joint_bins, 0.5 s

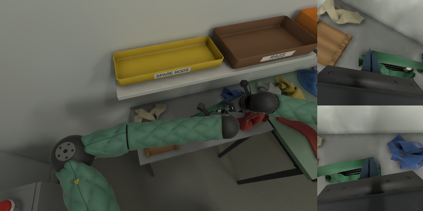R joints 82 57 -78 124 60 -72 52, 758 -197 94, 59 19 -79, 30 -95 0, 2. L joints 98 26 -95 121 59 -99 110, 700 -14 93, 59 18 -79, 30 -95 0, 2. Torso joints 452. Base. Camera 417 211 748, 52 -9 -85, -21 -98 -3

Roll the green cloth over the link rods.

129 125 129 123 137 126 125 0 123 131 132 119 139 135 119 0 128 128 128 128
